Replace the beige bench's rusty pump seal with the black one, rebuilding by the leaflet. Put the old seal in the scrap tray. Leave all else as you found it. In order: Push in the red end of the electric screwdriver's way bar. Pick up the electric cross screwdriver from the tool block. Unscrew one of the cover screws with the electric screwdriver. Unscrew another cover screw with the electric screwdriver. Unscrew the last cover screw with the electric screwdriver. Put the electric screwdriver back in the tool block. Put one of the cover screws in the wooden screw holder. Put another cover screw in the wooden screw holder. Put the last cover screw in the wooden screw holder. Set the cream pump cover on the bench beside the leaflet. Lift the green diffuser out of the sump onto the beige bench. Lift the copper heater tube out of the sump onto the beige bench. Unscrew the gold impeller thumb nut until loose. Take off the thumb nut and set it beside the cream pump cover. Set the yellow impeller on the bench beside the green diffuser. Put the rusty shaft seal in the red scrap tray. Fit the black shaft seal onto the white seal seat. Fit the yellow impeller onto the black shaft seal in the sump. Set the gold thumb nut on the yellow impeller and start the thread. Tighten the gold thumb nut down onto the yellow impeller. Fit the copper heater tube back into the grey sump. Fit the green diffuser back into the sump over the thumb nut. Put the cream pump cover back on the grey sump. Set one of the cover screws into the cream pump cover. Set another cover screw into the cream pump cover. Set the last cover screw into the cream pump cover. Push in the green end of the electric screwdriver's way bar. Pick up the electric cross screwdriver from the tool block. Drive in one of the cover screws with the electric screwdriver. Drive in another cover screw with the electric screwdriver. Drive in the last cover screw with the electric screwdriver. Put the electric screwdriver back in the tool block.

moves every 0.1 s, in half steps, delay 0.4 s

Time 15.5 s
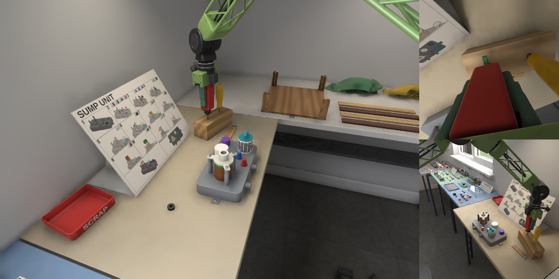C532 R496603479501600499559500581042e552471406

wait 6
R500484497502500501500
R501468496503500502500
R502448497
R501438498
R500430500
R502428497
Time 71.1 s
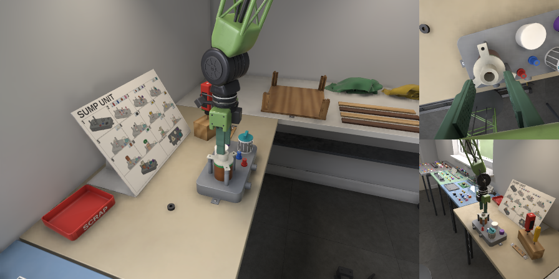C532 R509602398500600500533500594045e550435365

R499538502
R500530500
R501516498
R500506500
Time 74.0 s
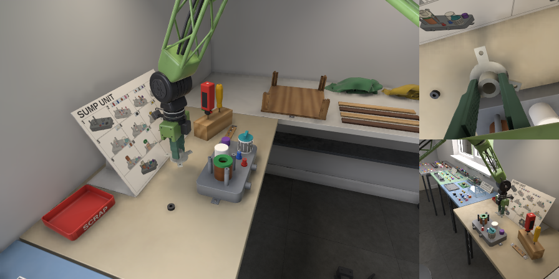C532 R473621414500600500533500594029e528462373

hold
hold
hold
hold
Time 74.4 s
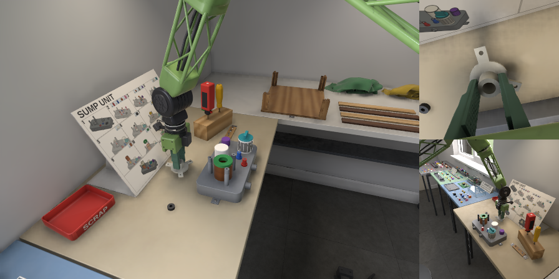C532 R473630414500600500533500594029e524469376

hold
R500512500
R500522500
R500524500
R501516498
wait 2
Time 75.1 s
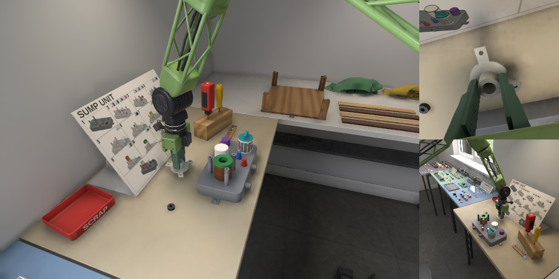C532 R473630414500600500533500594029e523470376

hold
R499500502500500500516
hold
hold
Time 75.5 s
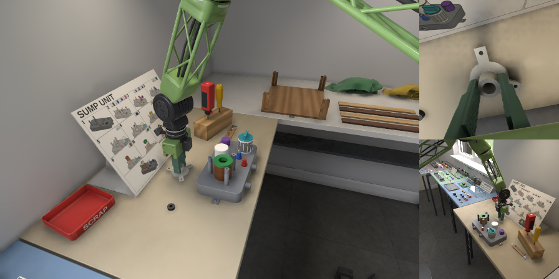C532 R473634414500600500533500594029e522472377

hold
hold
hold
R500482500
R501460498
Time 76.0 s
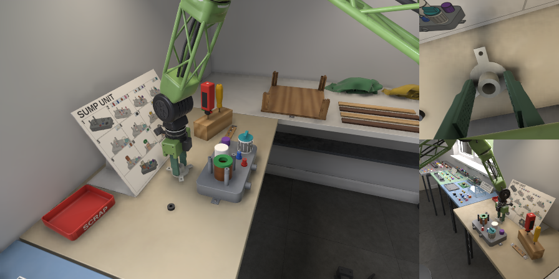C532 R473634414500600500533500594045e522473377

R502438497
R508428496
R522424492
R541430483500500500526
R561444474
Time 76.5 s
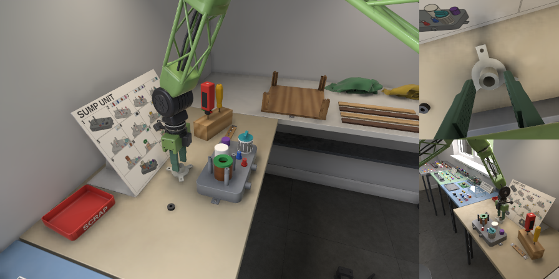C532 R473628413500600500533500594045e524469376

R577458466
R585468462
R586474461
R588476462
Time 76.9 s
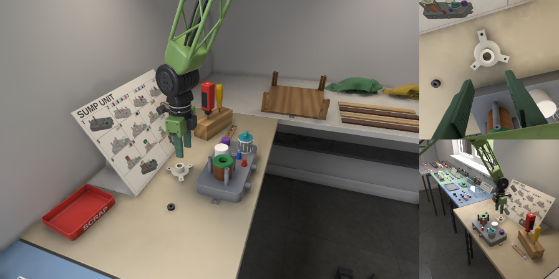C532 R480612411499600500533500594054e532456371

R583482465
R556504477
R526526490
R508524496
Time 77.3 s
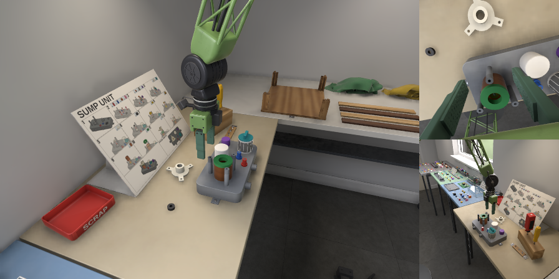C532 R499605402499600500533500594071e542442367

hold
hold
hold
hold
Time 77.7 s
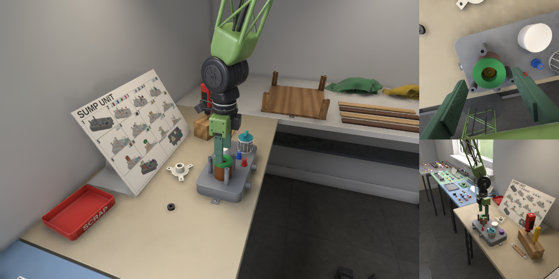C532 R509607398500600500533500594071e547438367

hold
hold
R497514500
R497526500
R497528500
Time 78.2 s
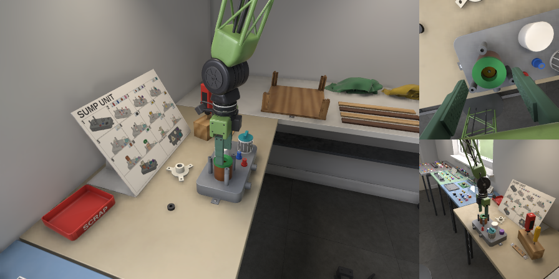C532 R509607398500600500533500594071e547439367

R500520500
R500510500
hold
hold
R500500500500500500477
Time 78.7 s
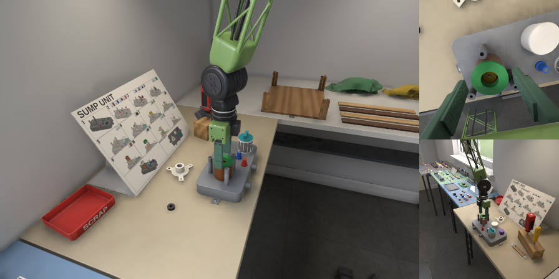C532 R509612398500600500533500594071e544442369

hold
hold
hold
hold
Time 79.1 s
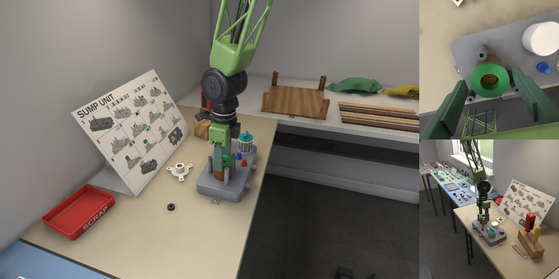C532 R509613398500600500533500594071e544443369

hold
hold
hold
R500476497
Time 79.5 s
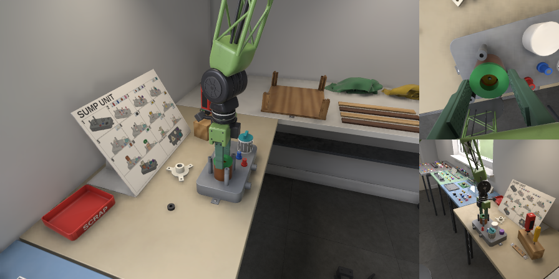C532 R509613398500600500533500594057e544443370

R498458486
R492464451
R484484417
R479496400
R481498394
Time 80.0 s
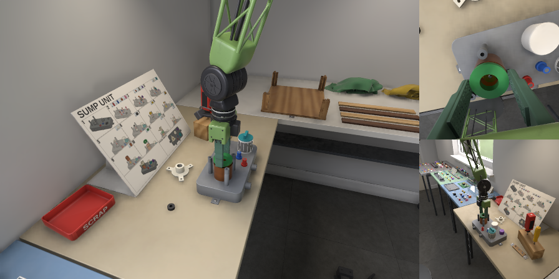C532 R509610398500600500533500594057e544442369

R481510397
R482522402
R486542423
R489558446
